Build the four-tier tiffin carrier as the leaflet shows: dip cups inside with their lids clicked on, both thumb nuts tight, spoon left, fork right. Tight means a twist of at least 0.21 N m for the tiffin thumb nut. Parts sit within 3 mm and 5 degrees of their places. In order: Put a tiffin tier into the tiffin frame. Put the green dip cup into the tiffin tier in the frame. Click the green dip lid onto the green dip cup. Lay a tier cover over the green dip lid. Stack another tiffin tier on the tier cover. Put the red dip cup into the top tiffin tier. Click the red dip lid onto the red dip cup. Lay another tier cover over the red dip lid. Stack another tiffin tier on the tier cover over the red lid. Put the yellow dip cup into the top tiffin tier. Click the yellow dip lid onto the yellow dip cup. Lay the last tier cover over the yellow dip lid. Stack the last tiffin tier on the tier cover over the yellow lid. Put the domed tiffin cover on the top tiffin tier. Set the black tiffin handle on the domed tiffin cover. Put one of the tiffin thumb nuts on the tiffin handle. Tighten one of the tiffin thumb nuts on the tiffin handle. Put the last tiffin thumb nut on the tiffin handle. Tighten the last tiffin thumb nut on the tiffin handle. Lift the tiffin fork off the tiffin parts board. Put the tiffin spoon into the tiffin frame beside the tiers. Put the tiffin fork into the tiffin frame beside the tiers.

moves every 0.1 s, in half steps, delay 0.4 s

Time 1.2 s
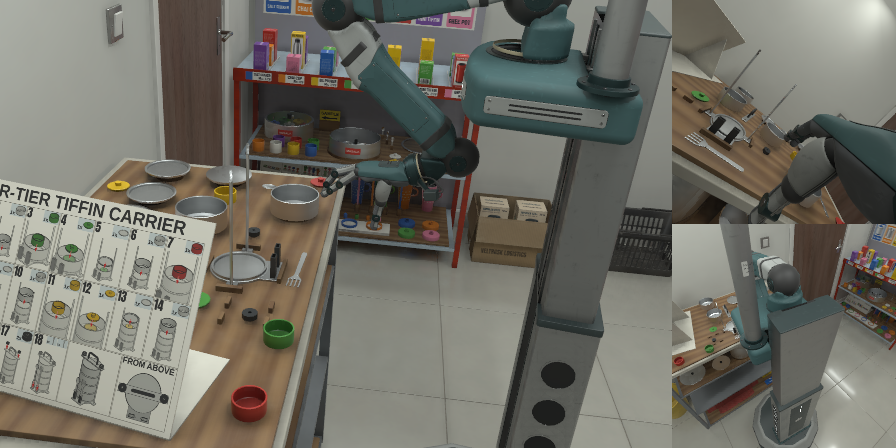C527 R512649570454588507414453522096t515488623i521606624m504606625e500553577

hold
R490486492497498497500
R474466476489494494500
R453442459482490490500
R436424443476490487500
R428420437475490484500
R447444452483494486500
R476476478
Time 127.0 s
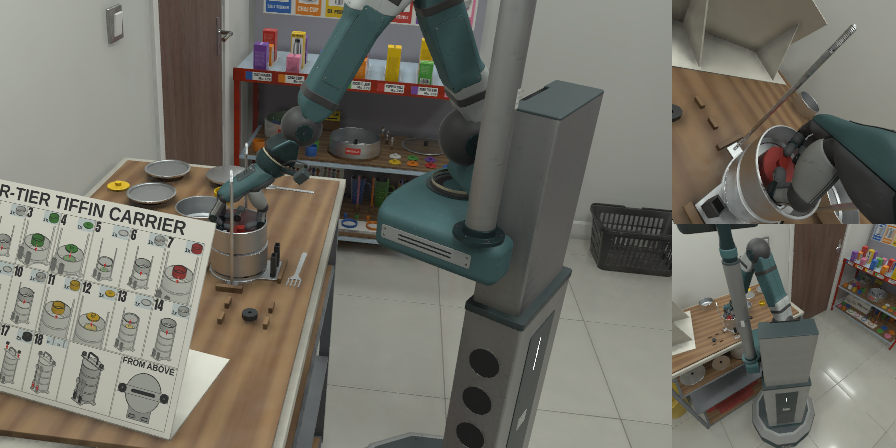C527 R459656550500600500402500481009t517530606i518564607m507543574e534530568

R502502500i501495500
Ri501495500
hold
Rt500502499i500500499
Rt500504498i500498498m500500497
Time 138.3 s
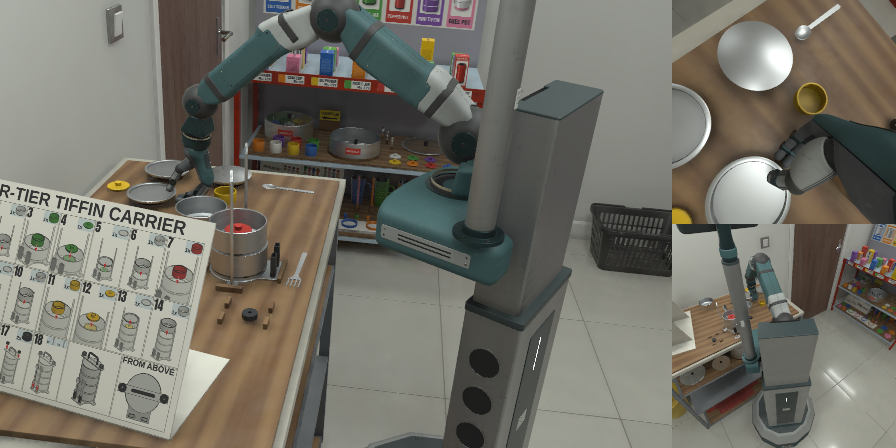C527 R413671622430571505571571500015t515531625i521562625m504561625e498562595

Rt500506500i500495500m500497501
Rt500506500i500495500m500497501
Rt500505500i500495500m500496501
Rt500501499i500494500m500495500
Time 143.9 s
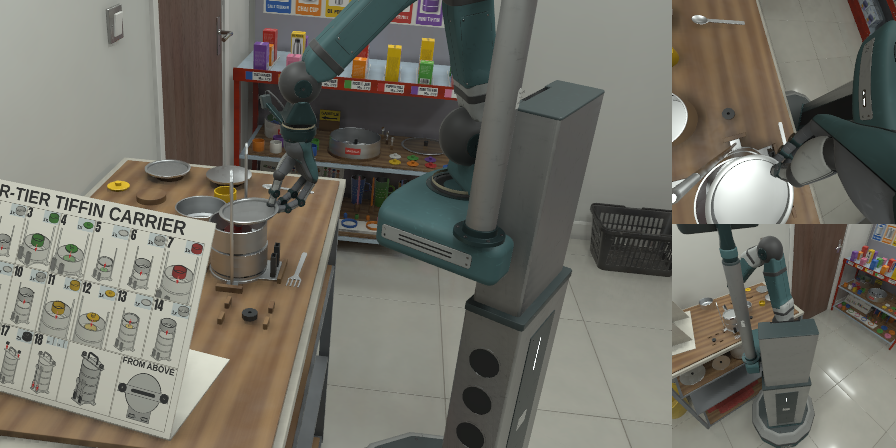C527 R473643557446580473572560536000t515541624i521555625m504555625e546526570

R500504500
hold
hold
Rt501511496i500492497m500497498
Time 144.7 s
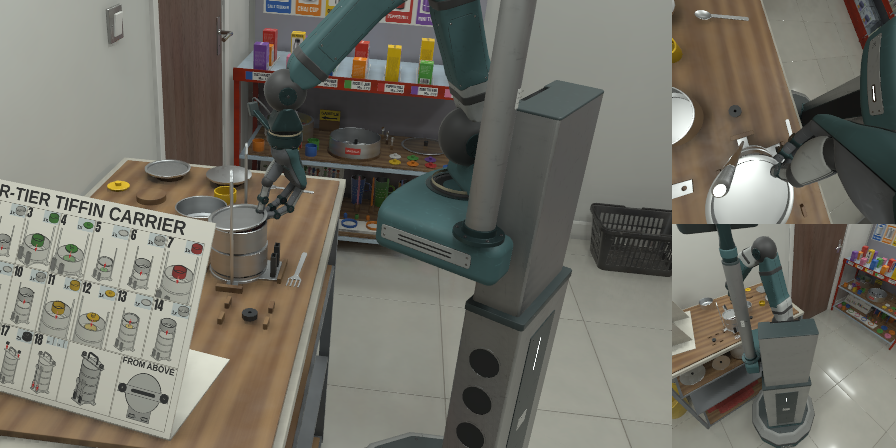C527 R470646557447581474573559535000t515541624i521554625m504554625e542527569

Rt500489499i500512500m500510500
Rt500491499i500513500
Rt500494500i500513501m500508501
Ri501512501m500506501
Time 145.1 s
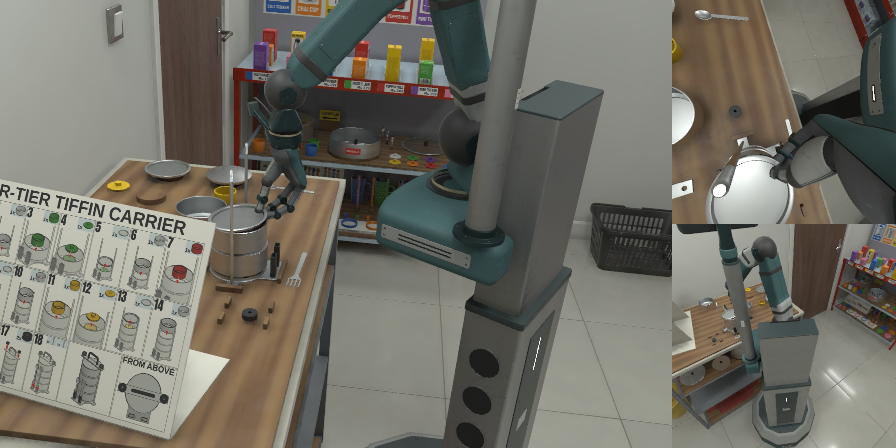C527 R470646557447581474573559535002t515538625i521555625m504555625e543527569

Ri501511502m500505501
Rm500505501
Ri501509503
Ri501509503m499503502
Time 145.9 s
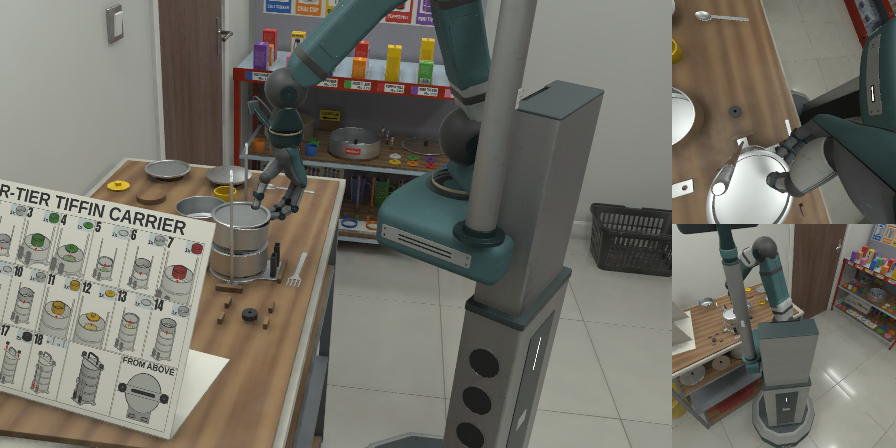C527 R470646557447581474573559535022t515529624i521565624m504566624e543527570

R503506503m500501501
R509504506i500510502
R515494507500502500500i500511502m500499500
R519482508m500497499
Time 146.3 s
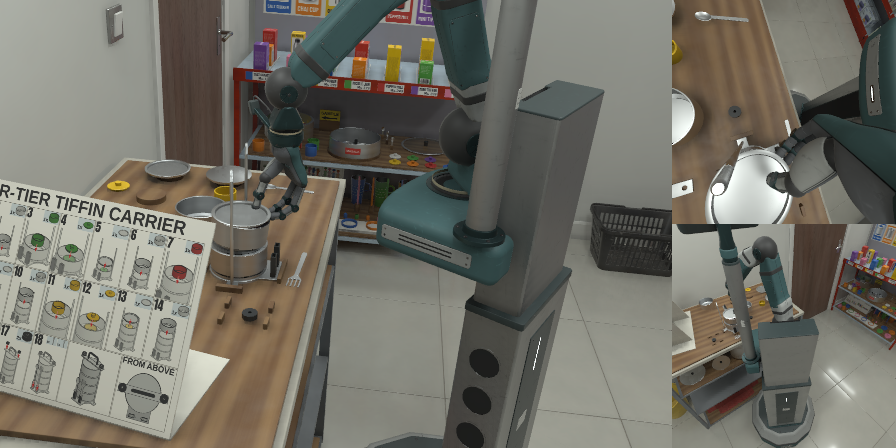C527 R470645557447581474573559535021t515529624i521564625m504566625e543527570

R522468511500502500500i500495499
R520464510i500491498
R513476507
hold
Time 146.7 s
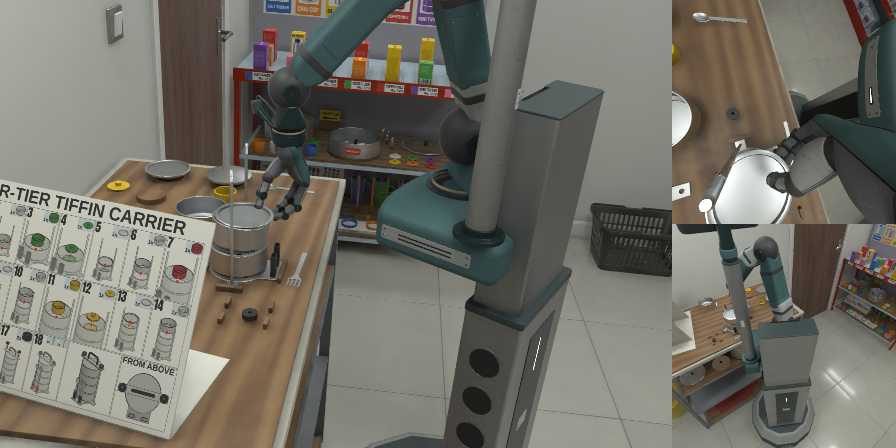C527 R473645558447581475573559534026t515529624i521574627m504567626e547526570

hold
hold
hold
hold
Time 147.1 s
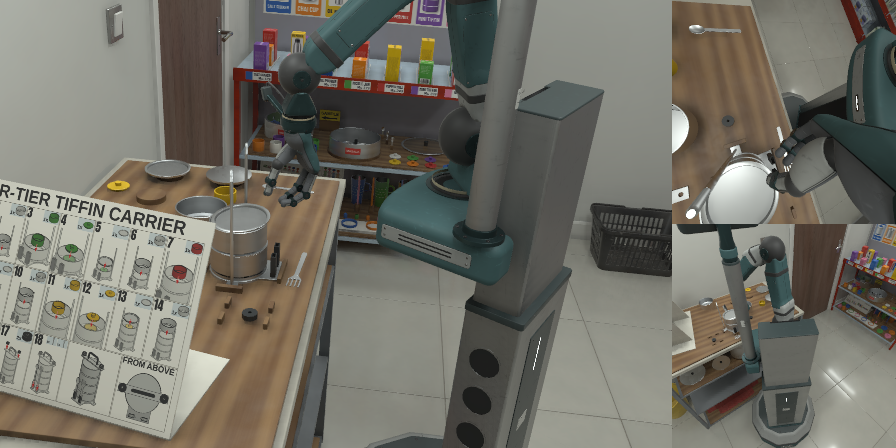C527 R476639560447581475573559534022t515529624i521566625m504565625e553525572

hold
R494516499t500502500i500499500m500499500
R490530498t501507498i499495499m500497499
R486532497t500502499i500498499m500499499
R487526495t501507498i500495499m500497499
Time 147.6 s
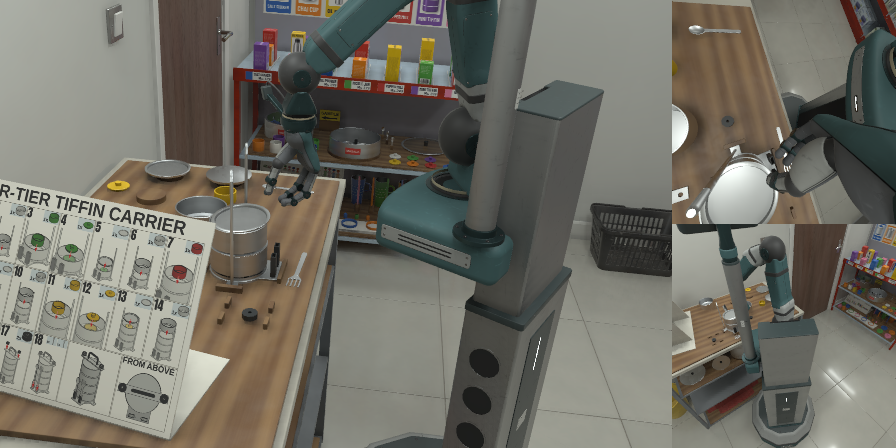C527 R476639560447581475573559534021t515529624i521565625m504565625e553525572

R489520496t500500501i500500501m501500500
R489518496t500506499i500497500m500498500
Rt501510497i499493498m500496499
R496504499t499497501i500501500m500500501
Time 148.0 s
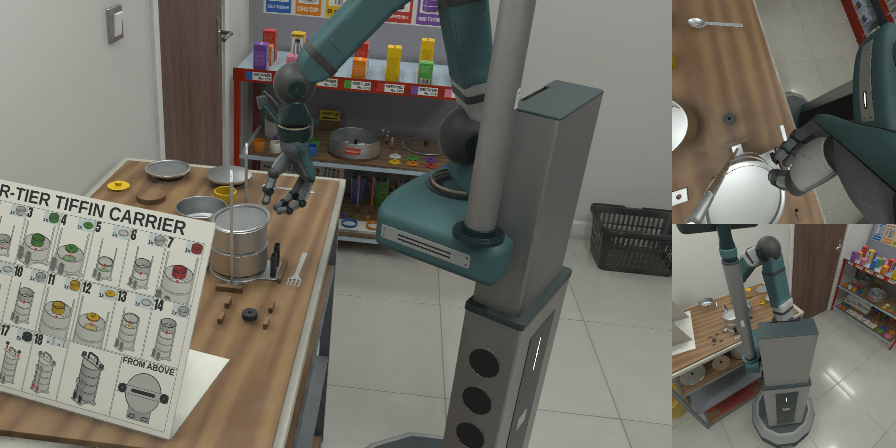C527 R474644559447581475574559534015t515533623i521562624m504563625e548526571

Rt499493502
Rt499492502m500497501
hold
Rm500495500
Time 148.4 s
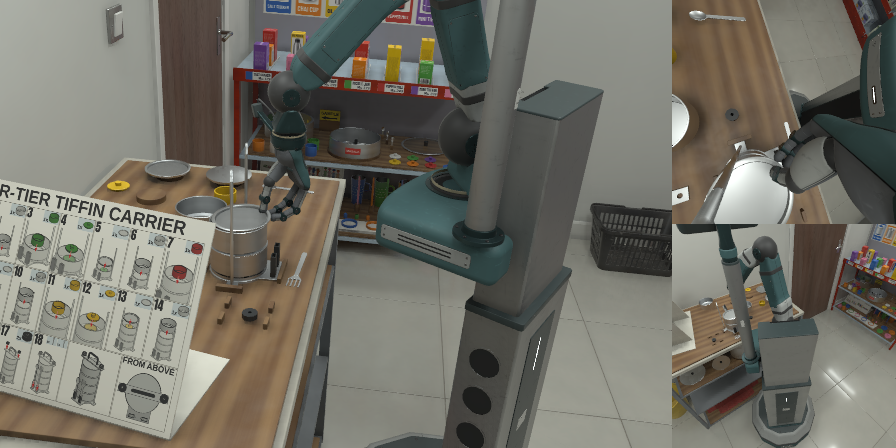C527 R472647558447581475574559534004t516539622i521558624m504560624e543527570

Rm500495500
Ri500501500m500495500
Rm500495500
Rt501504499i500498499m500499499
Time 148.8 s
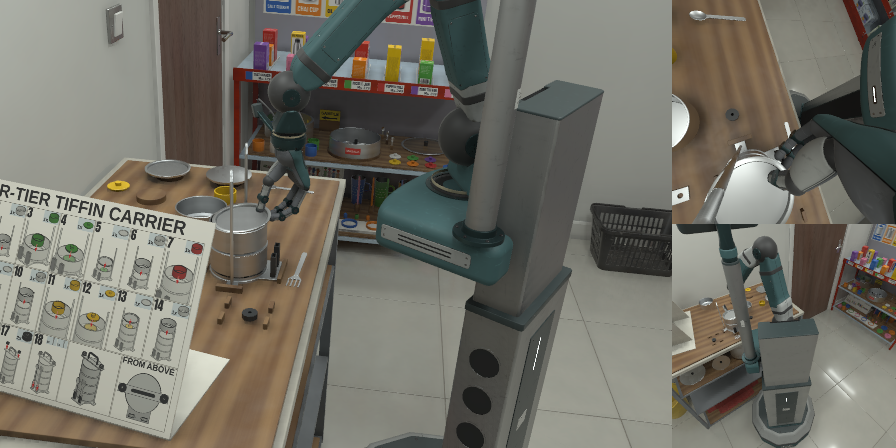C527 R472647558447581475574559534013t515532624i521562625m504558625e543527570

Rt501510497i500494498m500498498
Rt502515495i500490497m500497497
Rt501513496
Rt501509497m501496498
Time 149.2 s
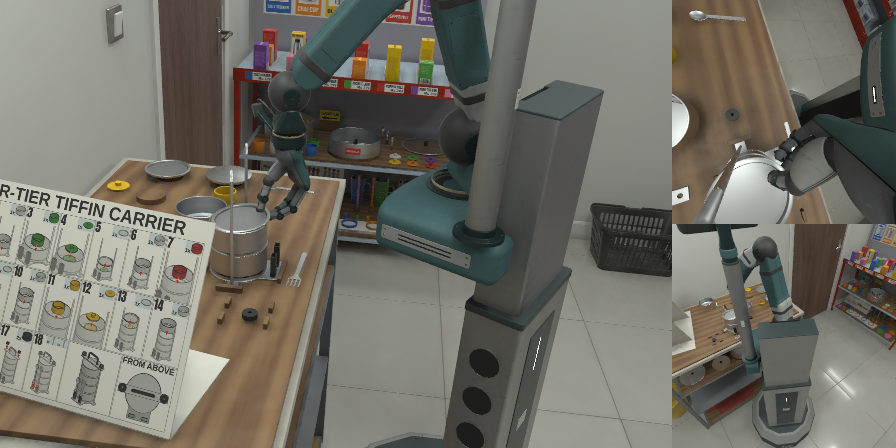C527 R472647558447581475574559534010t515532624i521562625m504553626e543527570

Rm501494497
hold
Rt501508498i499497499m500493497
hold
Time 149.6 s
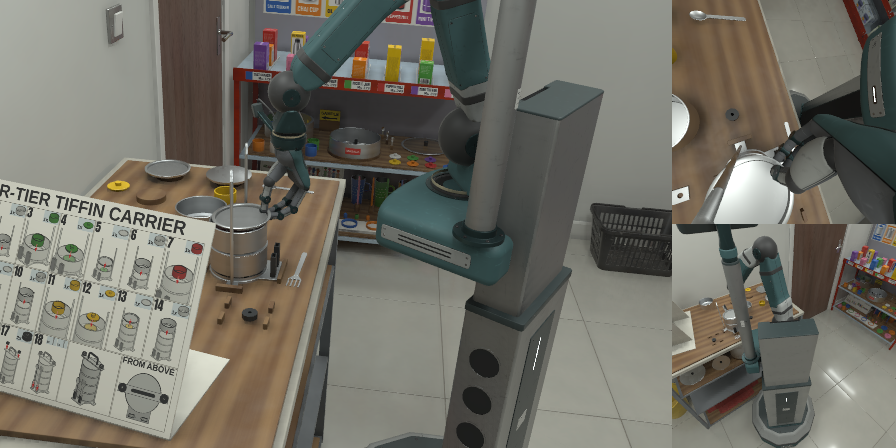C527 R472647558447581475573559534000t516539622i521555623m504554625e543527570

hold
R500494500
R502490500t501510496i500496499
R506484499500498498500
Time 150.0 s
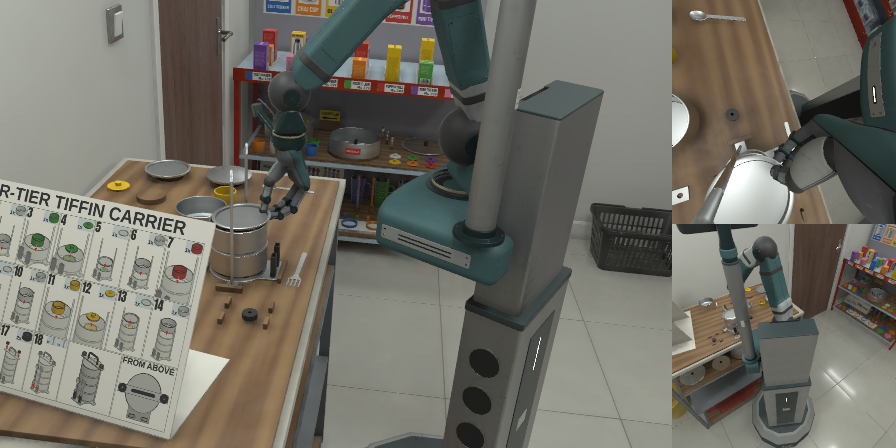C527 R472647558447581475573559534000t516539623i521555623m504553624e543527570

R511482496
R520480492501496494500
R526482491502496492500
R520488494
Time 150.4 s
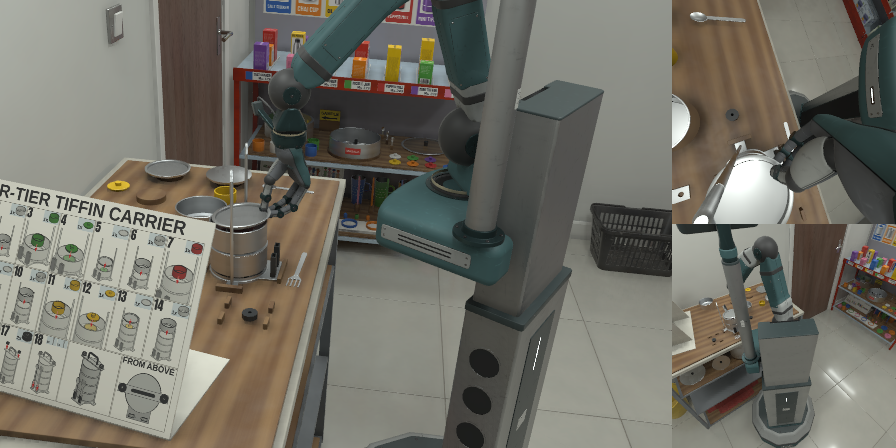C527 R472646558447581475574559534000t516539623i520555623m504553625e544527570

Rt499509497i500495498
hold
hold
hold
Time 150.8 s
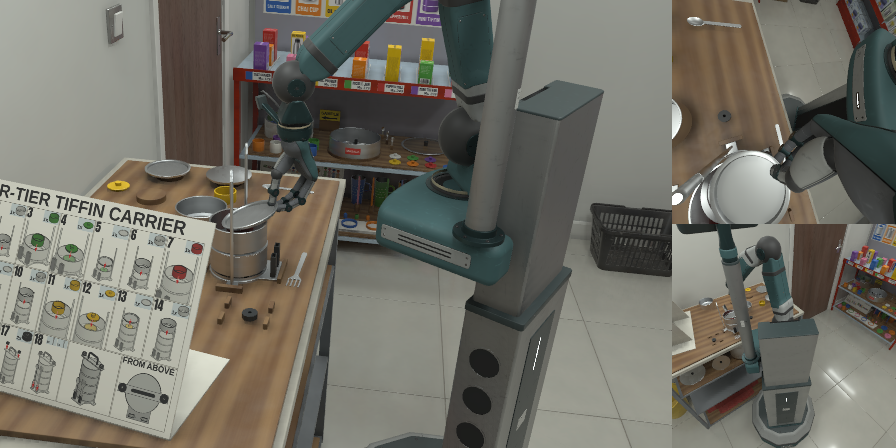C527 R477642557451583474575555536000t516539623i521555623m504552624e549526570

R500498500
hold
hold
hold
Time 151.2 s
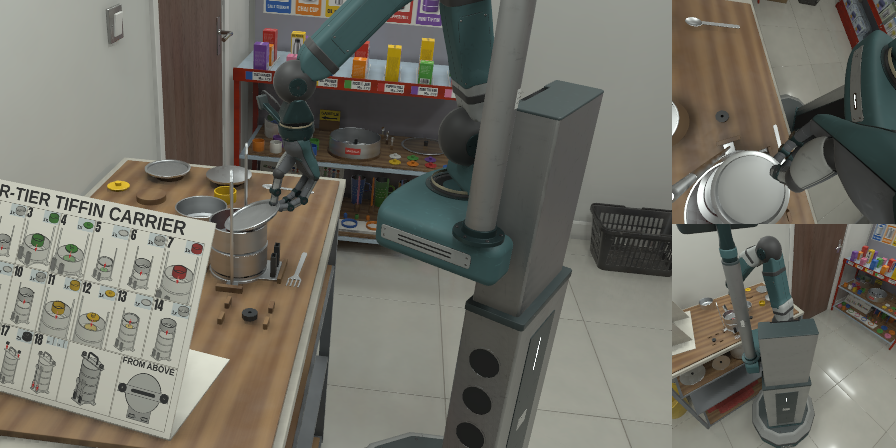C527 R477642557451583474575555536000t516539623i521555623m504552624e549526570

R496504501498498508500
R492506500497498516500
R490506500496500518500
R490506500496500518500
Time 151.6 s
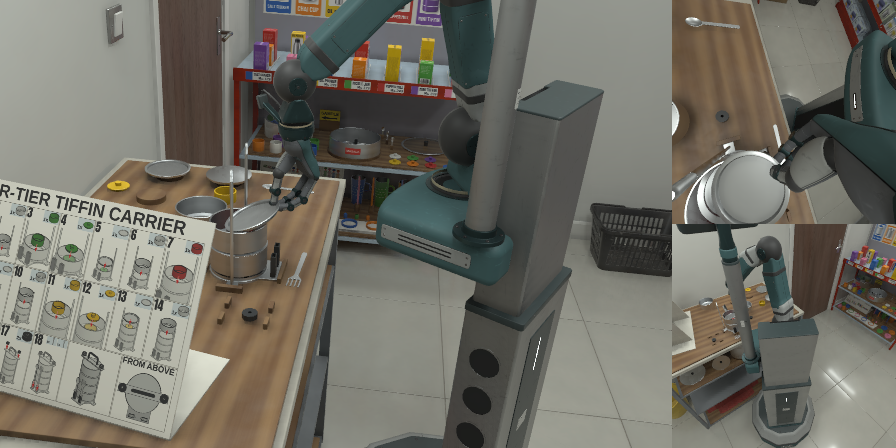C527 R477642556451583474575555536000t516539623i521555623m504552624e549526570

R488508499496498520500
R488506499496498520500
R490506500496498520500
R490506500496500518500
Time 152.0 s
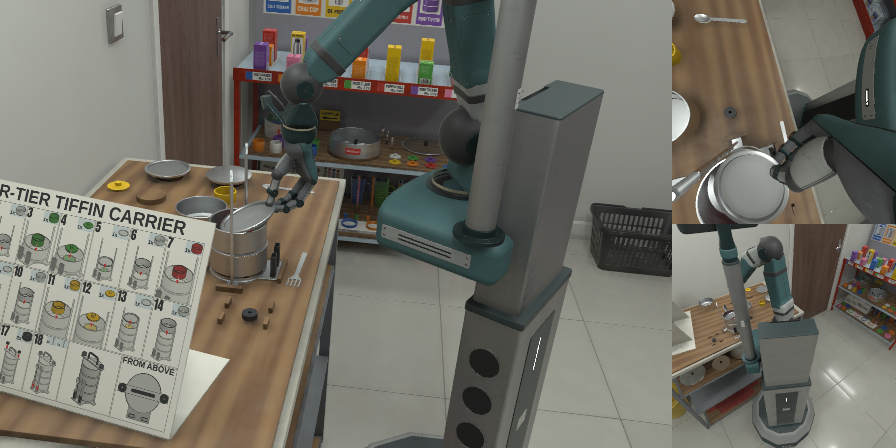C527 R475643556444578472569563536000t516539623i521555623m504551624e550525571

R494512501
R498516502499500504500
R498512500
hold
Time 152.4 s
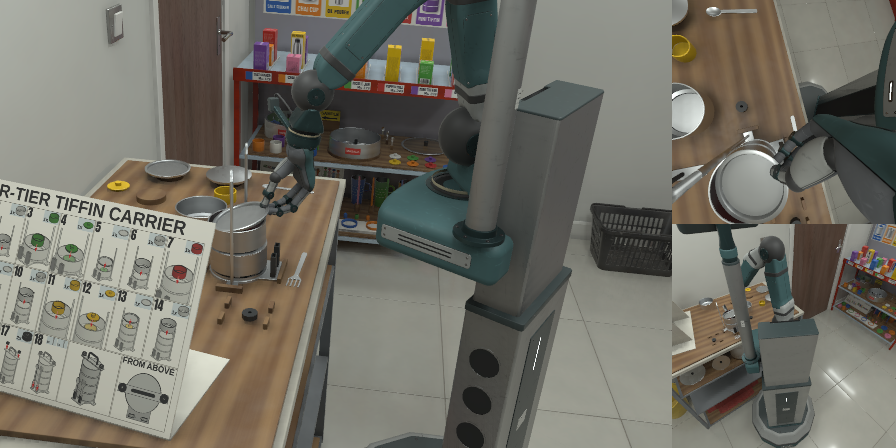C527 R472644556433567469558574535000t516539623i521555623m504551624e552525571

Rt499509497i500494498m501496499
hold
Rt499507498i500496499m500497499
Rt500503499i500499499m500499499
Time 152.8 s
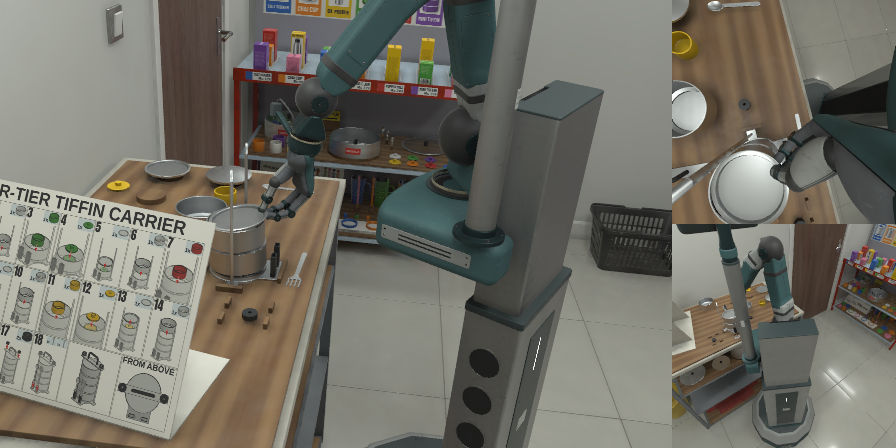C527 R471646556432566469557575534000t516539623i521555623m504551624e551525571

Rt500499500i500502500m499501500
Rt500497500i500504500m500503500
Rt500495500i500505500m500505500
Rt500492500i500509501m500511500
Rt500494501i500511502m500514500
Rt499496501i499511502m500513501
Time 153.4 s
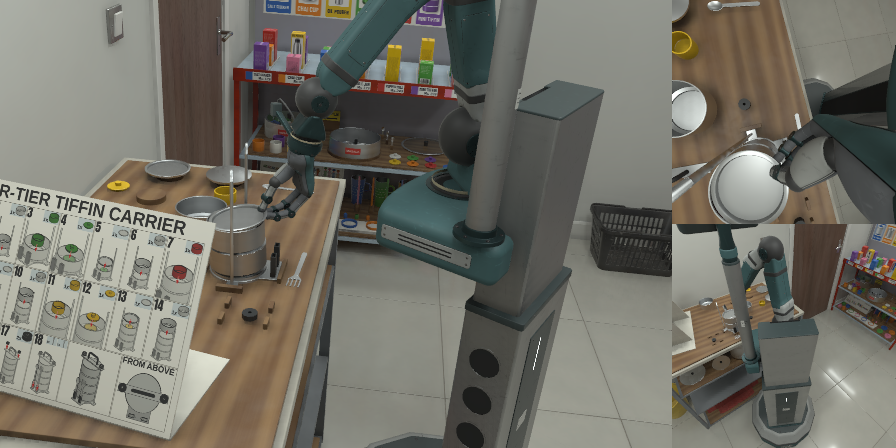C527 R471646556432566469557575534001t516538623i521556623m504552624e551525571

Rt499498501i500504501m500507501
Ri500497500m500499500
Rt500499500m500496500
Ri500496500
